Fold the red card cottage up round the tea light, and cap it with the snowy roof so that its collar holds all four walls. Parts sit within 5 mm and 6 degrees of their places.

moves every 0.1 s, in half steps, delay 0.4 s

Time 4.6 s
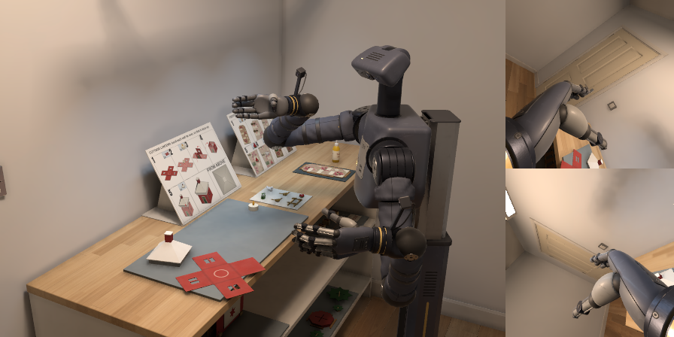C521 R498594644465484408406503535096t515488623i521606624m504606625r487607622l472604602e517649740 L530637539422487561561501579096t515512623i521394624m504394625r487393622l472396602e594707578

hold
Ri499500500m500490500r500497501
Ri497500500m500466493r500476499l501488505
Ri495500500m501445471r501442481l504457504
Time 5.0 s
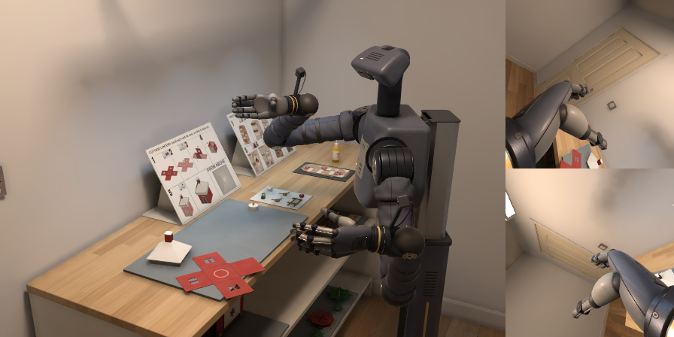C521 R498594645465484408406503535096t515488623i521606624m504606625r487607622l472604602e517649740 L530637539422487561561501579096t515512623i521394624m504394625r487393622l472396602e594707578

Ri495500500m502450457r502439455l507437481
Rm502472461r503461449l506449456
Rm501491479l503476456
Rm501498492l500498475
Rm500500494l500501494
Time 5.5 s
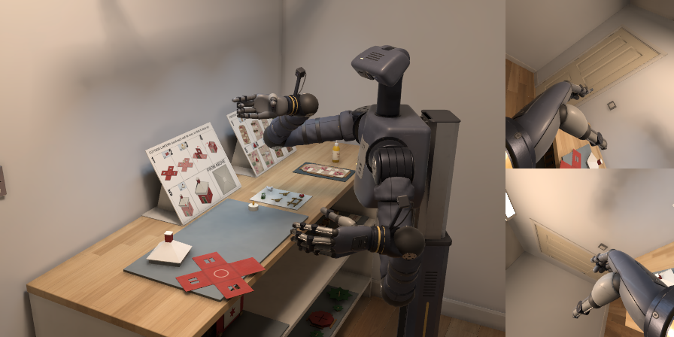C521 R497594645465484408406503535080t515488623i517605624m505560609r487564614l474576609e517649740 L530637539422487561561501579096t515512623i521394624m504394625r487393622l472396602e594707578

Rr500500496l500501497
hold
Rr500500498l501500498
hold
